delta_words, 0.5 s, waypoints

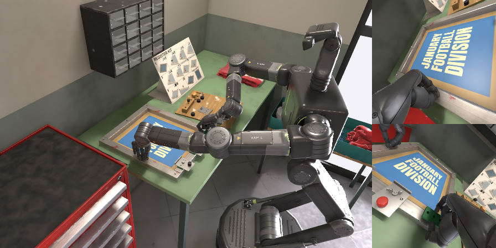R 149 931 1112, -3 100 -3, -87 -1 49, 15, tips 18 26 106, 17 67 108, 6 45 62, -10 43 56, -22 41 51. L -142 936 934, 4 99 -16, 33 -16 -93, 0, tips 13 -47 122, 21 -44 123, 5 -49 123, -12 -51 122, -28 -88 110. Base. Camera 975, 3 61 79, 100 -5 0

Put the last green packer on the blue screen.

R left 1 down 21 tipaway 0 close 15t499507498i501492497m500500500r500500500l501500500 L right 4 down 19 near 4 tipright 1 open 1t508465476i498517490m500510495r500500500l500501501 B500500500
